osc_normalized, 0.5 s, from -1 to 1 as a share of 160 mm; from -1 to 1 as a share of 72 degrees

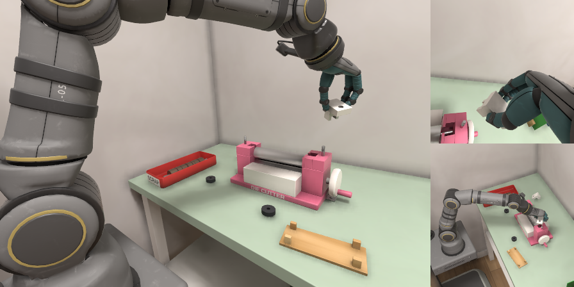R 539 -234 251, 29 12 -95, 70 -70 13, 27, tips 13 18 104, 17 57 105, 3 57 106. Base. Camera 21 -308 313, 74 62 -28, 62 -78 -8

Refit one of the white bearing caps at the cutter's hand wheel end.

[0.099, 0.159, -0.489, -0.143, 0.152, 0.433, 0.70, 0.000, 0.000, 0.000, 0.000, 0.000, 0.000, 0.000, 0.000, 0.000, 0.000, 0.000, 0.000]
